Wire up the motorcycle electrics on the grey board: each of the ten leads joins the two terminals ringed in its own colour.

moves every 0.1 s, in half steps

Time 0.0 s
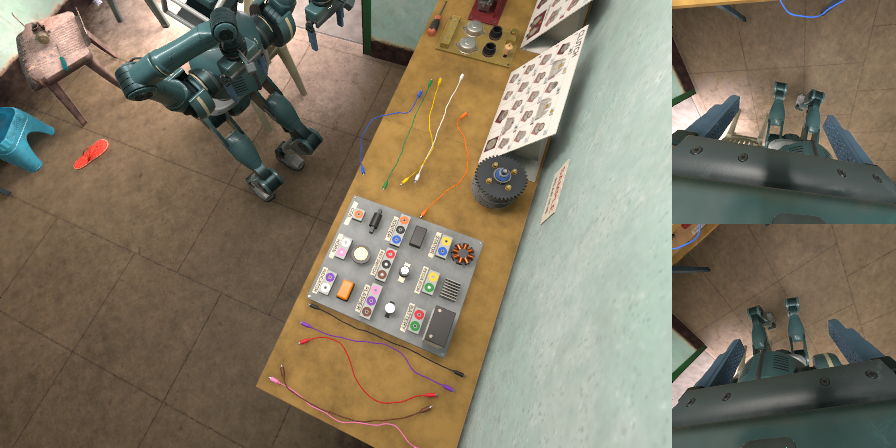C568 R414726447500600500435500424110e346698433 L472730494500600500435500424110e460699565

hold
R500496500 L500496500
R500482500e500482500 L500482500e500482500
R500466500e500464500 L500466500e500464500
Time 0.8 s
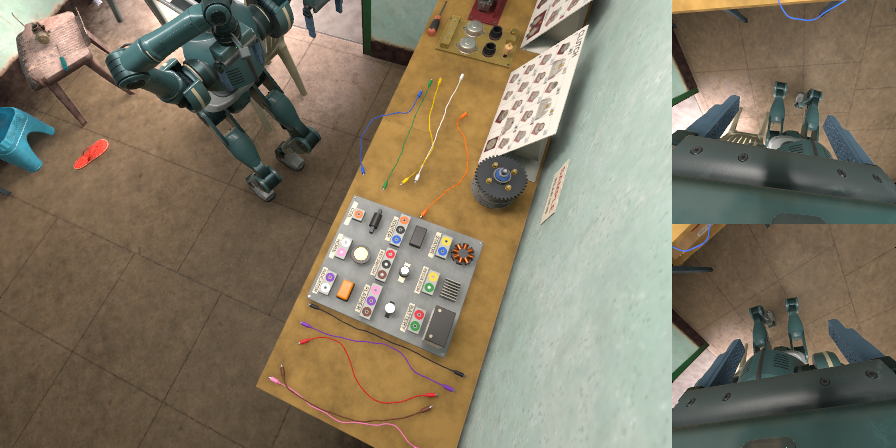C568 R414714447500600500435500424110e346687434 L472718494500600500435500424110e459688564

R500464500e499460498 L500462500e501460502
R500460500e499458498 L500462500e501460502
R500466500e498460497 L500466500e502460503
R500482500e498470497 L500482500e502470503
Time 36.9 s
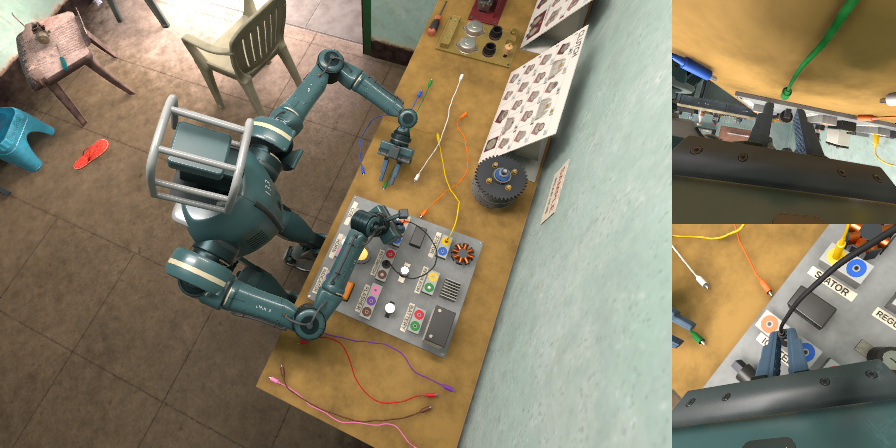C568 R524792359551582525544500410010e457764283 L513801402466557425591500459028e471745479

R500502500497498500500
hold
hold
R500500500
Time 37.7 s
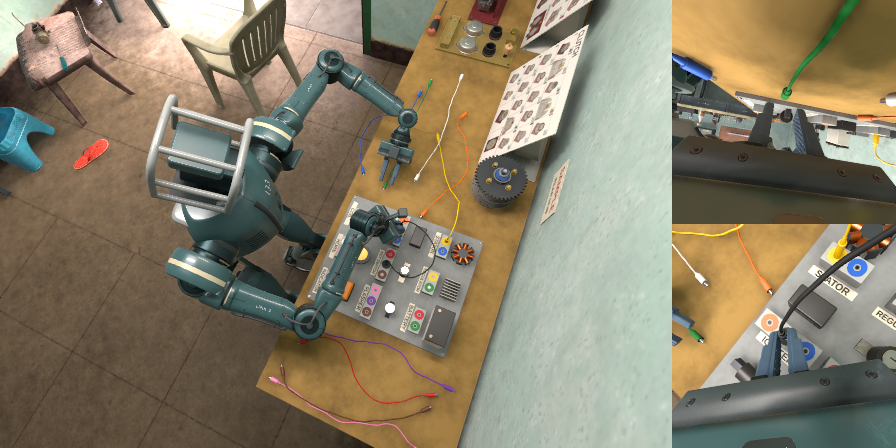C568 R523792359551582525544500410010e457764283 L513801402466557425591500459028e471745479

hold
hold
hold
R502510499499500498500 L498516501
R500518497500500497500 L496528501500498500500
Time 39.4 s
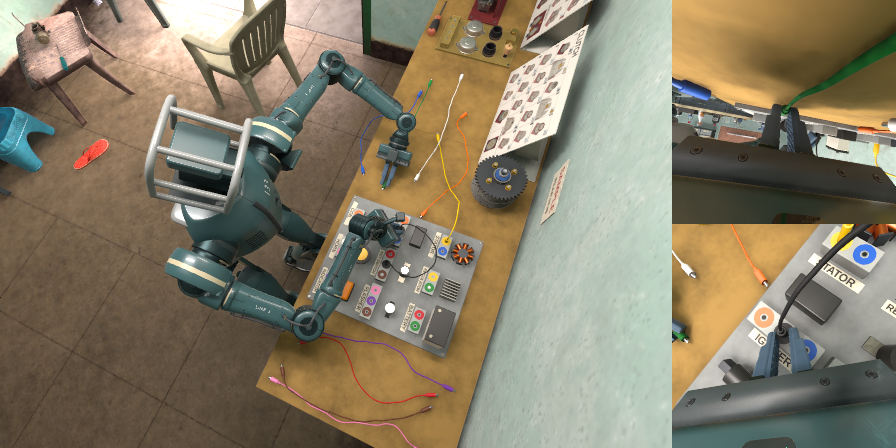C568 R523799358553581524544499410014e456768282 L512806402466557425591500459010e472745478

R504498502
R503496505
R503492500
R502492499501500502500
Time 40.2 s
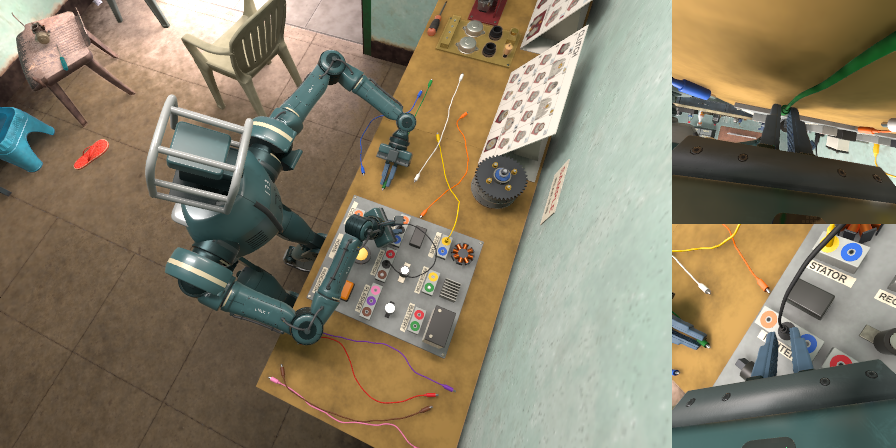C568 R521793358554580528535509407017e455769280 L512806402466557425591500459010e472745479

R489436491527526508500
R493428490527526508500 L503502498502500499500
R495426493526528506500 L500490497507504495500
R497424492526528506510 L499472496513510494500
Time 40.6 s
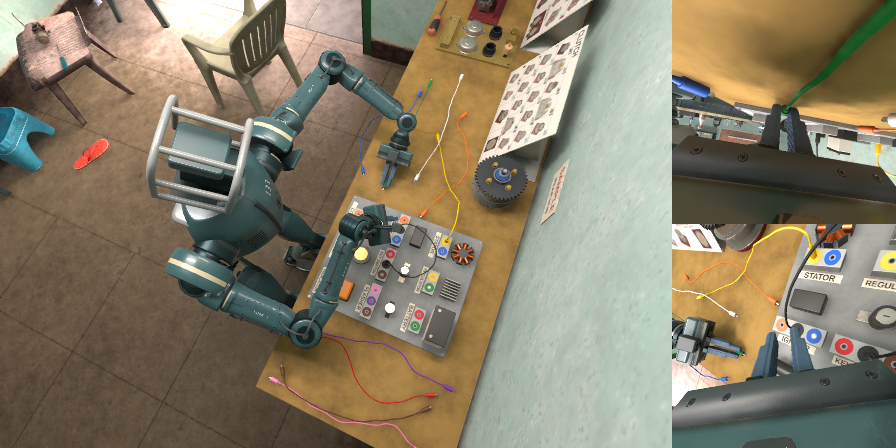C568 R519778356556576533515530406017e455766278 L513806402466559427591500458010e472745479

R499422488527526508500 L494446492516516491500
R502426482527526508500 L492426489519520489500
R507434471528528505500 L492410489521522488500
R507440458528528505500 L491400487521522488500e518474487
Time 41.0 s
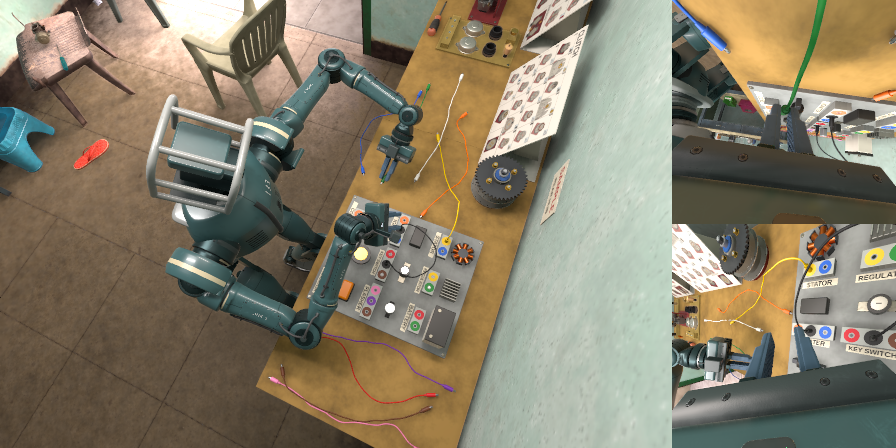C568 R520762352559572536494549413027e455763278 L512790400462571440584500446010e473743478

R511454443526526506500 L489398484520522486500e523468481
R514466436526526506500 L486400480518522485500e528466478
R518480431527528508500 L481406469518522485500e534464471
R518486429527528508500 L474414452518522485500e543452457
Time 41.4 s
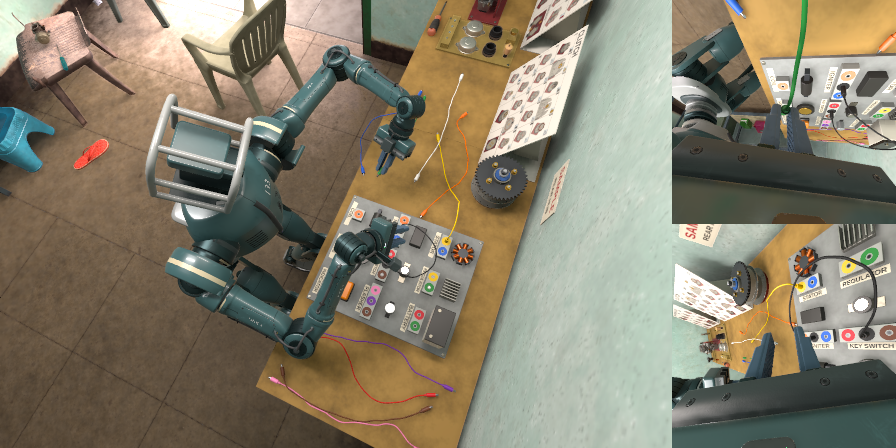C568 R523753336564567538472566431027e452764272 L508766394463584460573500431010e479735473

R517494427526526506500 L467432435517522486500
R516498425528526505500 L460450423516522484500
R516500425528528505500 L453472413515522482500
R514500426527528508500 L453488408513520481500
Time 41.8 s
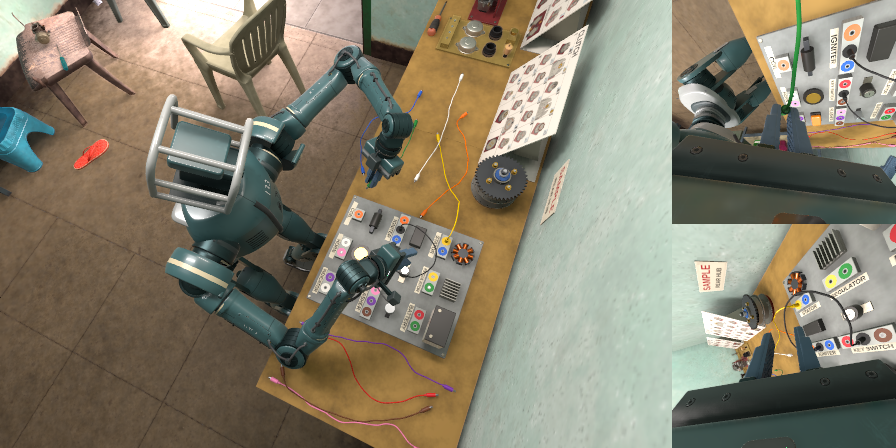C568 R526753322568562538459576450027e447770266 L501757379468591475562500422010e489724460

R514500426527528508500 L453496406513520481500e540444414
R515502424526528506500 L455498405512520479500e534442403
R512502423526526506500 L465498402511520480500e529448392
R510500424526526506500 L478498398511522480500e523452383
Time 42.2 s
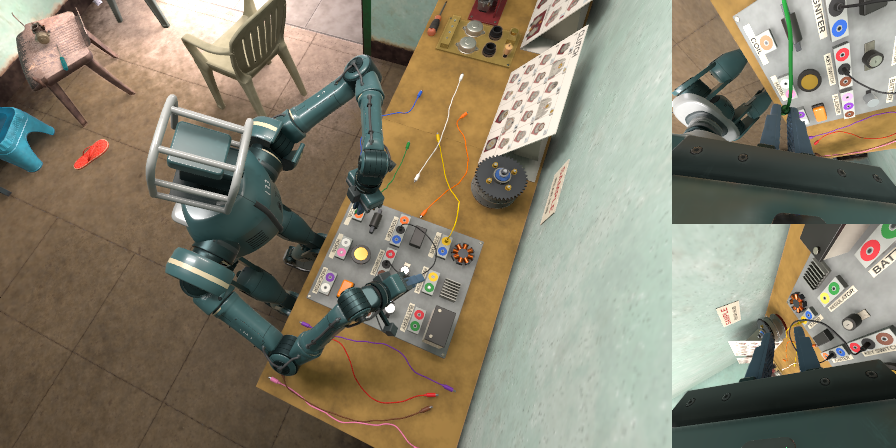C568 R529753306573558536447581476027e442773262 L491756358479597489549500413010e497712439

R510502424527528508500 L504500402509522479500e515462382
R509502423529528507500 L529500406508522477500e508474387
R508504424526528506500 L557502418507520478500e501486401
R508504424526528506500e480506482 L577502429507520478500e499494415
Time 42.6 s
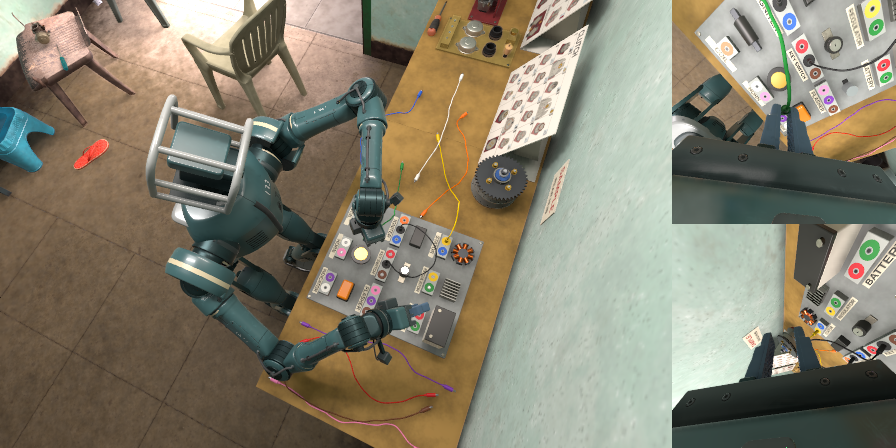C568 R531753287578555532440580508027e437776258 L499756336496600499533500405010e499706414

R506502425526526506500 L588502441506522477500e497500426
R505504423527526508500 L592502447506522477500e496504435
R508504424527528508500 L595502451504522475500e495508437
R506504422526528506500 L598504451503522476500e493510441
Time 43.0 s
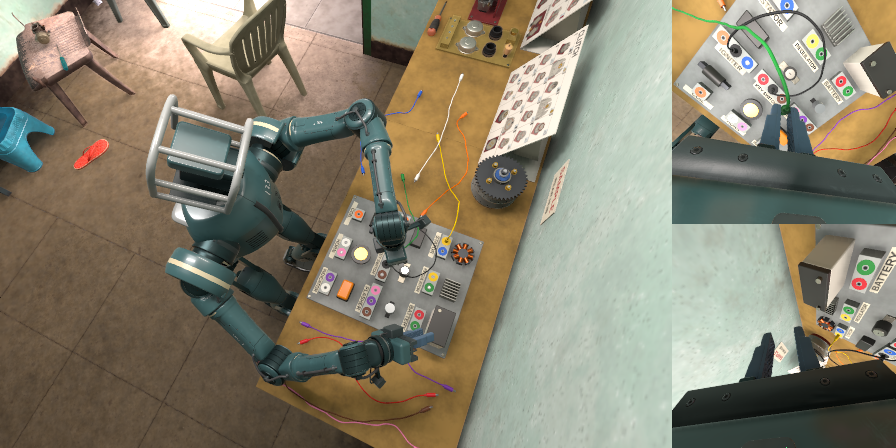C568 R533754270581553527441572536027e434777255 L519757324514599503517500401010e498707399

R506508425526528506500 L596514452502522474500
R507516427526528506500 L593526454502520474500
R508528428527528508500 L582548460502520474500
R509538433529526507500 L569570466499522474500
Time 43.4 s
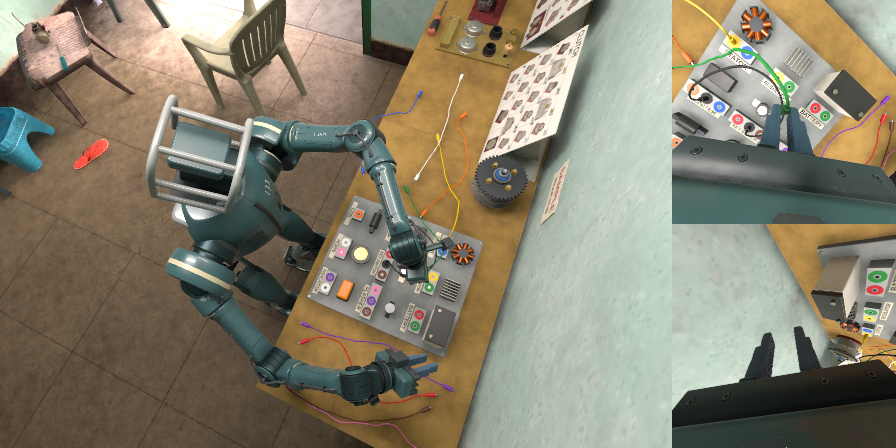C568 R534758256583552522447561559027e432777254 L535762316529596501503501400010e498712387

R509546440528528505500 L548592478499522474500e514536500
R509554447526528506500 L529602489497522475500e516530513
R507562458526526506500 L514598500496522476500
R509568467526526506500 L507586503496520476500
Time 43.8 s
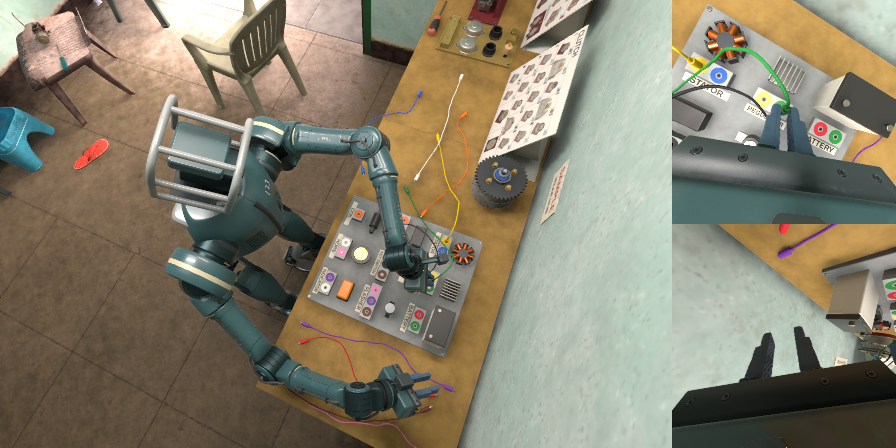C568 R536769244584552516458544579027e430782256 L542782312546588493486500401010e501719388

R509572474527528508500 L501566502496516481500
R508574480527528508500 L501544502497514485500
R507574483527528508500 L500522503
R507572483526528506500
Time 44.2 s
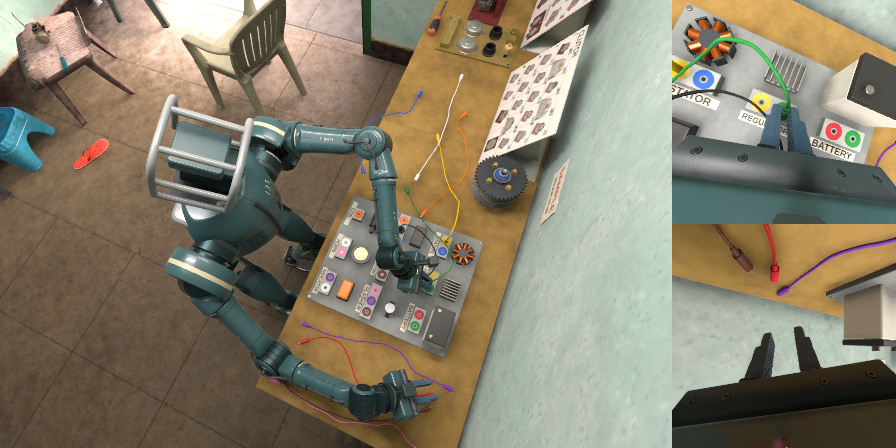C568 R538787239584554508477521595027e429788260 L542793313555583486476500403010e503723391

R507568483526528506500 L500500500500500500500
R507560485526526506500e499512513
R505544489522522507500e501506509
R501530492518518505500
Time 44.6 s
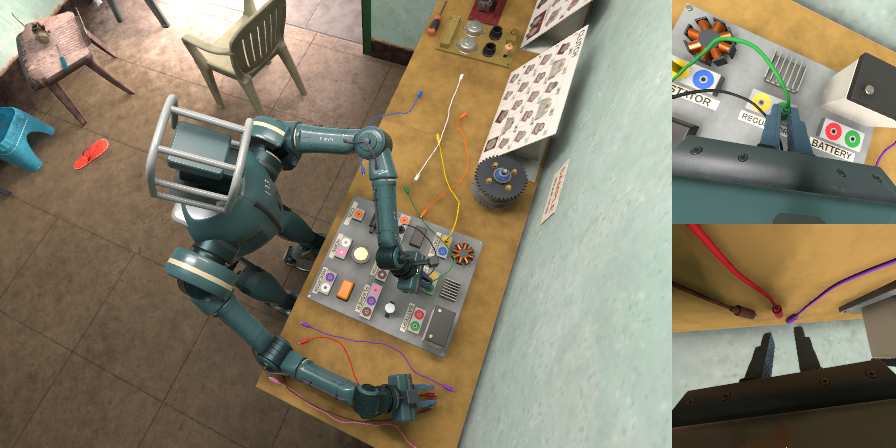C568 R539799236582557503494503600027e429791263 L542793313555583486476500403010e503723391

R501516494510510503500
hold
R500500500500500500500
hold
R500500500500500500493
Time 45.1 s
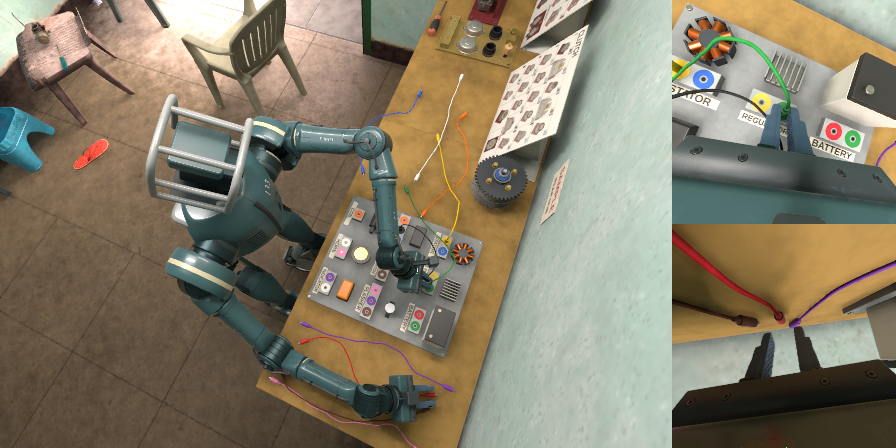C568 R539800236582557503497500600027e429792264 L542793313555583486476500403010e503723391

R500508500 L500508497
R497516500500502500500 L500516497500500497500
R497524500 L500518497
R499522498 L499516498
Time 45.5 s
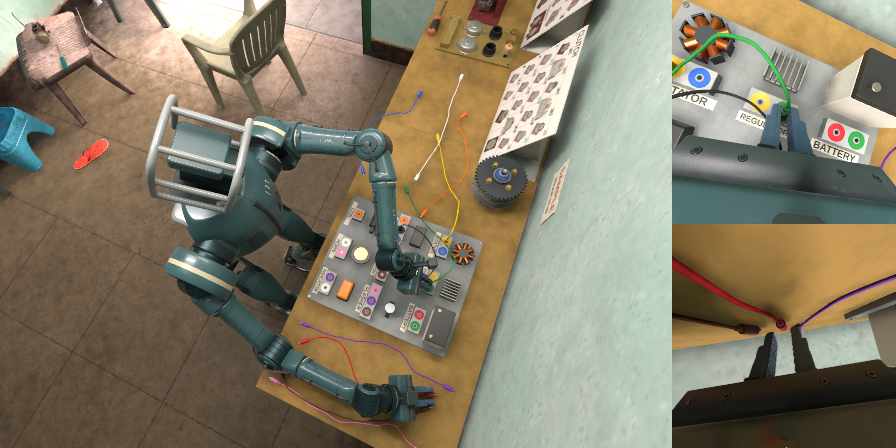C568 R539802235582557502498500600020e428793265 L542795312556582487476500403010e503724390

R500518500 L500520500e499506496
R500512500500500500480 L500528500500500503500e500510493
L498542501502500506500
L498548501503500508500
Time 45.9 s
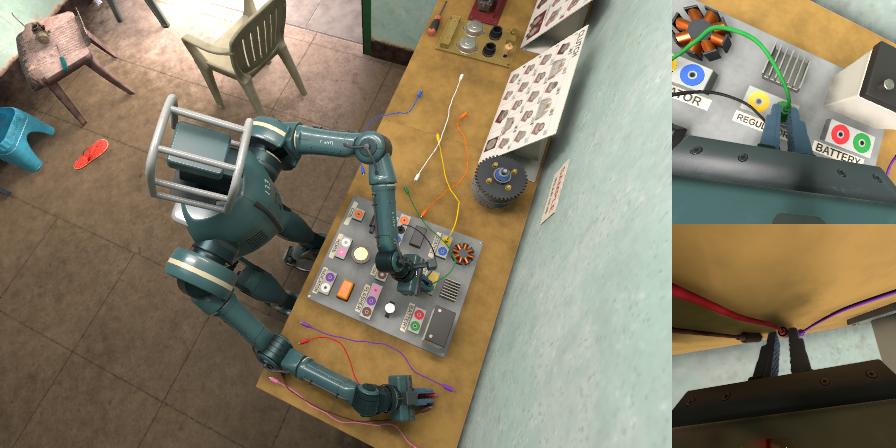C568 R538805235582557502498500600011e428794265 L542798312556581486476500403010e503725389

L497546502502500510500
L497548502
hold
hold
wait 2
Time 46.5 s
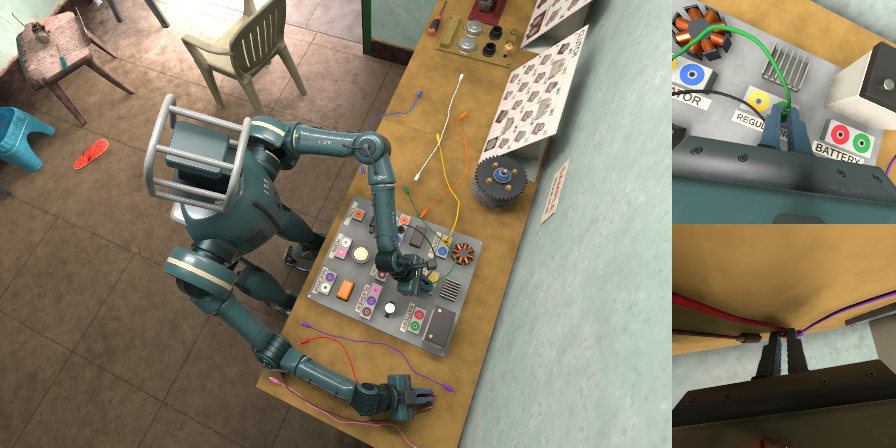C568 R538805236582557502498500600009e428794265 L542798312556581486476500403010e503726389

R503498500492492503500 L497528502503500505510
R503484505486484505500 L497514502501500502507
R503462508479478505500 L497508502501500502500
R499440516473474504500 L503496500
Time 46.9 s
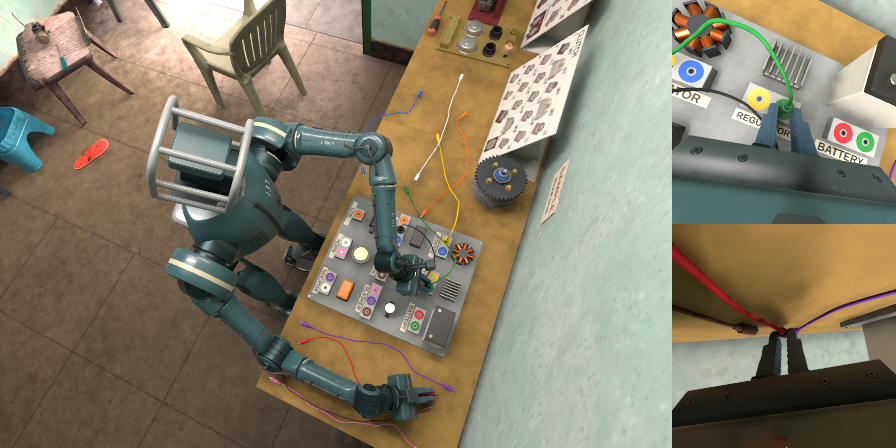C568 R538801237580559504488510599009e429792263 L542800312557581486476500403017e503726389

R494432519472474505500 L503494500
R493430522473474507500 L498492501501502502500
R493432532475472506500 L492482503505506507500
R493434539475472506500 L485468506510510510500e496474508
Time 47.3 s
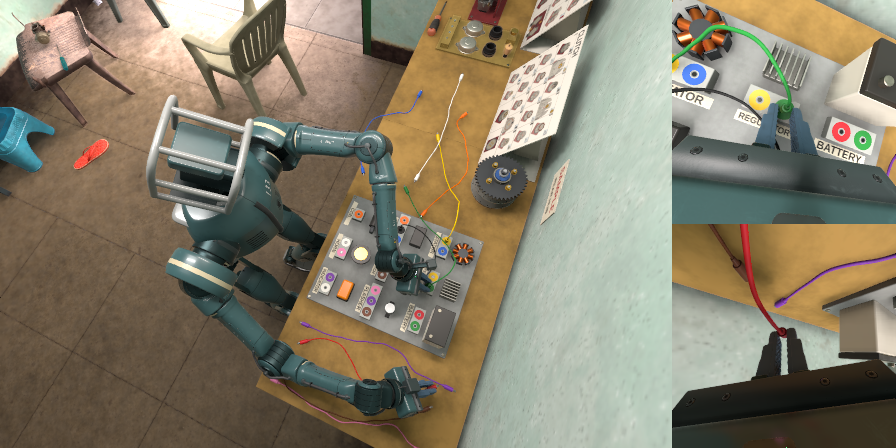C568 R537788241577563507470526592009e431785259 L542798312556582487475501403017e503725390

R491440546473472507500 L478446511514514517500
R488446552473472507500 L475426513519518521500
R487456561473472504500e508478490 L480408517519518521500
R486464566473472504500 L486398522519518521500
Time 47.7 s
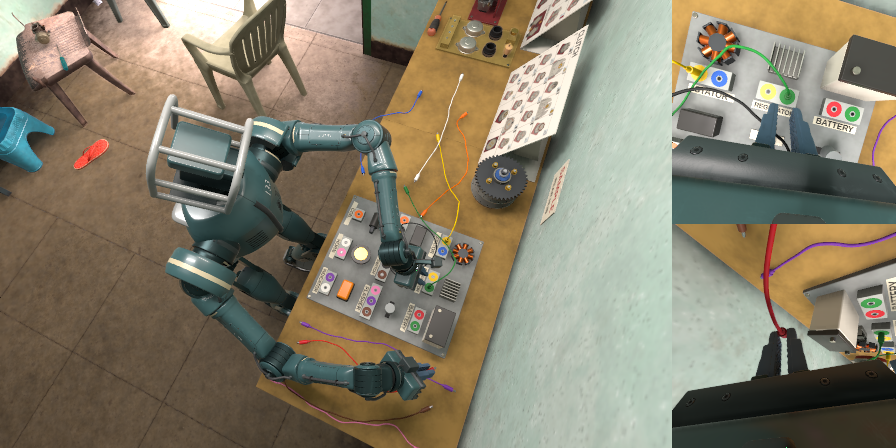C568 R535774253572569509449544574009e434779257 L537782315542591492463509408017e502717393

R483472570473472507500 L489404544521518522500
R483476573475474506500 L492422569521518522510e496468539
R484482575475474506500 L493448591519518521500e500474556
R484486575473472507500 L492468603519520521500e504484568
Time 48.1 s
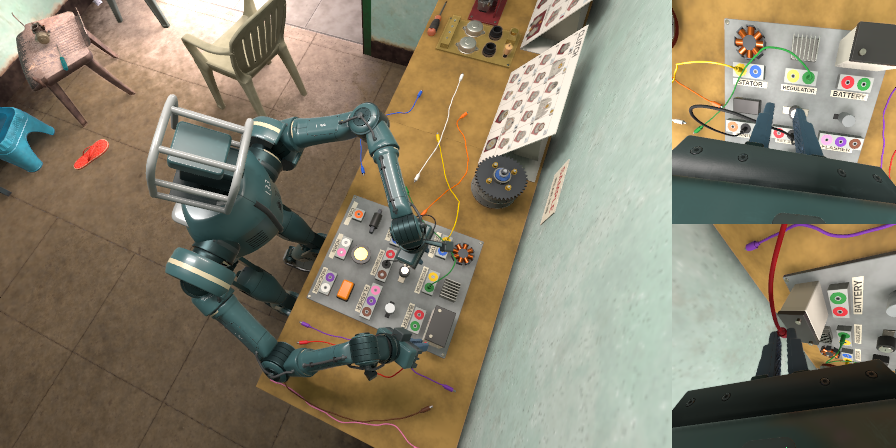C568 R531769267568573509436553555009e436776258 L535766326528596500451514414026e501710401

R484488575473472507500 L494486609521520522500e505496570
R484486575475472506500 L495496611521518522500e504502568
R483488573475472506500 L495500611521518522500e502504565
R483486573472472505500 L496502613522518521500e499506564
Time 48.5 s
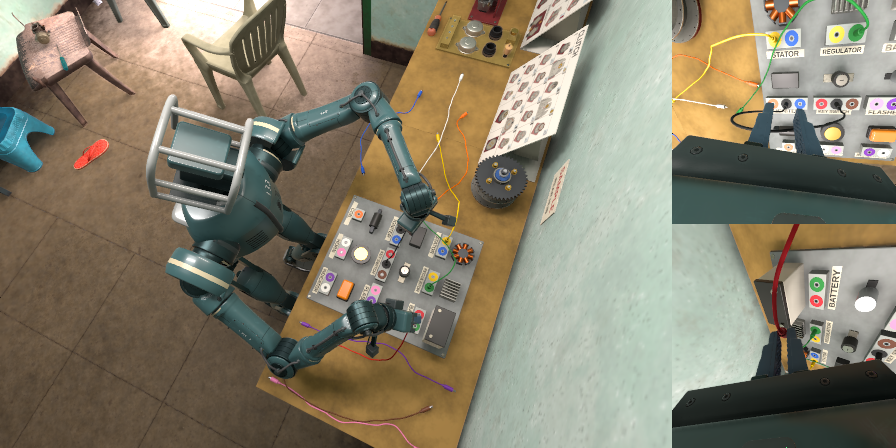C568 R527766285562578507423559525009e441773260 L533762353510599513435516426027e501710416

R481486574472472505500 L496504613522518521500e496508564
R484486575475472506500 L495508611519518521500e495510559
R484488575475474506500 L494520607519518521500
R483488573473474507500 L495536601522518521500
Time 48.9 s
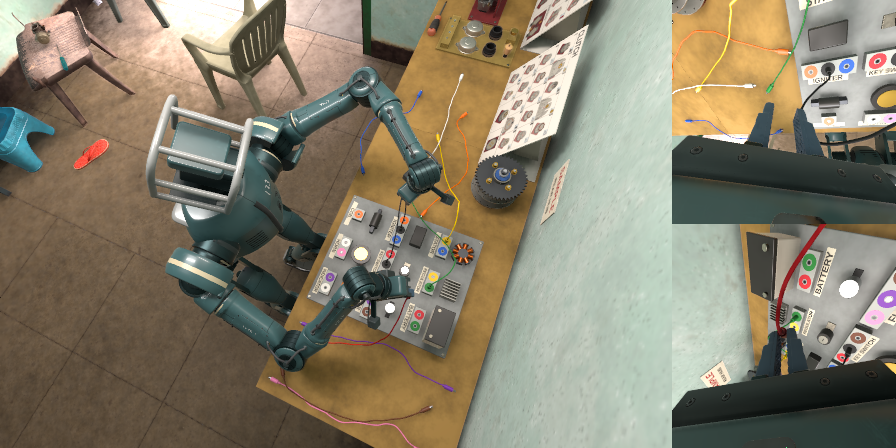C568 R524763302558581503419558497009e447767265 L532764377498596526423515439027e500713430

R483486573473472507500e528452519 L495560587522518521500
R483486573473472507500e524436510 L495578569521518522500
R483486573473472504500e524430513 L496594549521518522500
R483490573475472506500e523430518 L496600532519518521500
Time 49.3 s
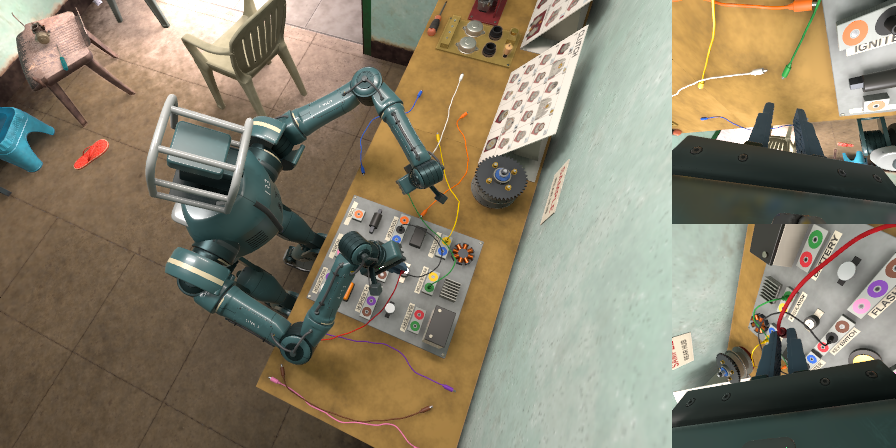C568 R520761316555584498419552471009e453755269 L531777392488591540414510450027e502720435

R483498573475472506500e519430521 L498596521521518519500
R482510571475474506500e521434529 L499586516519516521500
R484528565473474507500e517448535 L498564511517514517500
R487544555473472507500 L499542508511512512500
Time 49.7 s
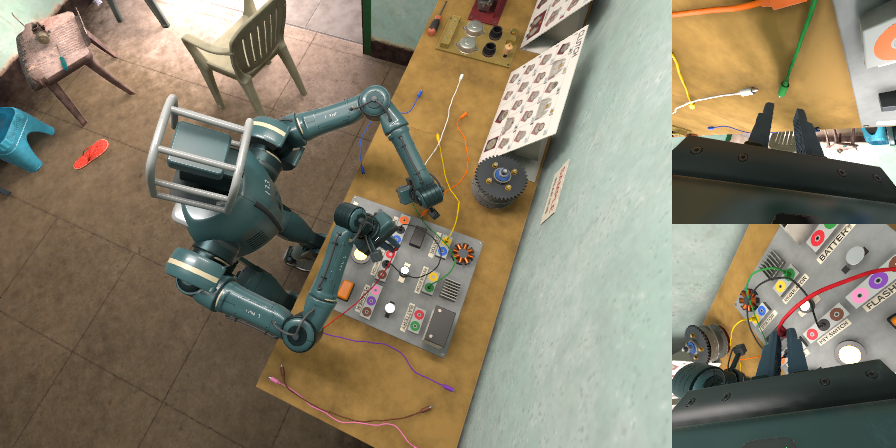C568 R516763333552585491427538443009e457741275 L530799397480580557407502464027e506729427

R490560539475472506500 L500520503506508505500
R493570525475472506500 L500506500
R495576511472472505500 L499500498500500500500
R498576504472472505500 L500500500
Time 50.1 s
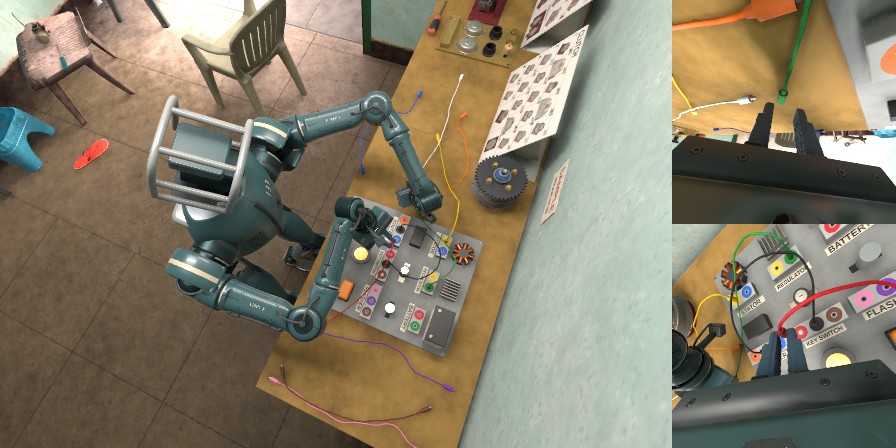C568 R515775339551585485438524425009e459744280 L530801397480578560405500468027e507731426

R500570500475474506500e502510506
R499562498475474506500
R499546498479478505500
R499532498483482504500
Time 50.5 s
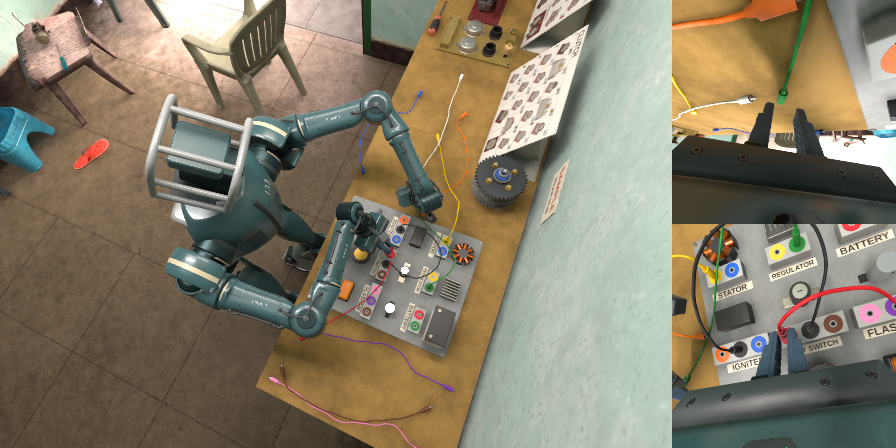C568 R514790339551583478456504410009e459747281 L530801397479578559406500467027e507731425

R499514498490490502500
R500504500
hold
hold
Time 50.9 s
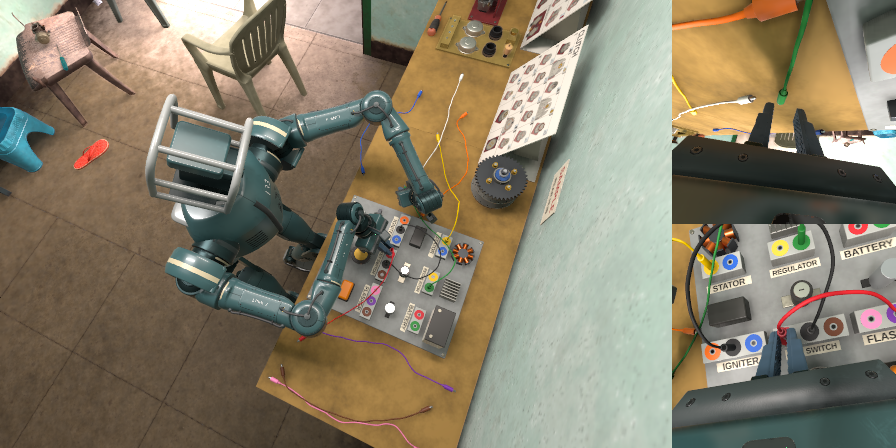C568 R514792339551582476460499409009e460747282 L530801397480578559406500467027e507731425

hold
hold
hold
hold
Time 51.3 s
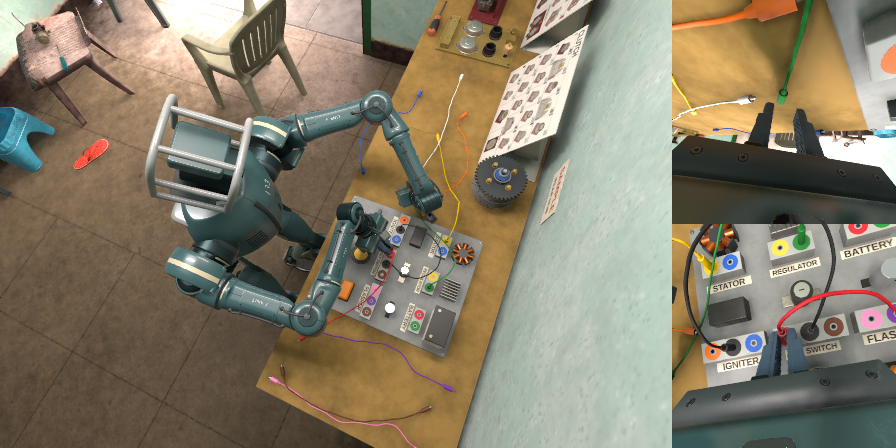C568 R514792339551582476460499409009e460747282 L530801397480578559406500467027e507731426

R497508500499500498500 L506516501
R496516501498500497500 L510528503
R497518500 L508530501
R498516501 L503522500500500500473
